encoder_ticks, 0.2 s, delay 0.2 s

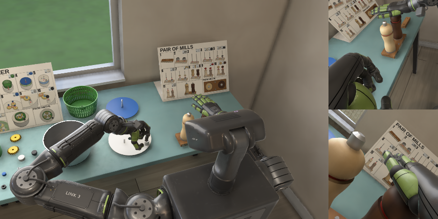R joints 17 31 -9 119 21 -63 17, 544 -243 108, 47 5 -88, 87 12 48, 30, tips 55 104 74, 27 143 97, 5 153 102, -18 145 97, -39 121 88. L joints 99 61 -87 123 107 -55 24, 367 105 219, -27 -28 -92, -71 70 0, 14, tips 18 -26 107, 17 -68 108, 6 -44 74, -10 -40 66, -22 -39 59. Torso joints 369. Base. Camera -336 341 1079, 68 -29 -67, -34 -94 6
2239,2404,1948,3398,2291,1336,2243,30,55,104,74,27,143,97,5,153,102,-18,145,97,-39,121,88,3178,2748,1053,3450,3271,1426,2318,14,18,-26,107,17,-68,108,6,-44,74,-10,-40,66,-22,-39,59,369,0,0,2048

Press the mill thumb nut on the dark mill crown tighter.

2207,2320,1945,3390,2116,1319,2313,30,55,104,74,27,143,97,5,153,102,-18,145,97,-40,123,85,3178,2744,1053,3446,3272,1425,2318,14,18,-26,107,17,-68,108,6,-44,74,-10,-40,66,-21,-39,59,369,0,0,2048
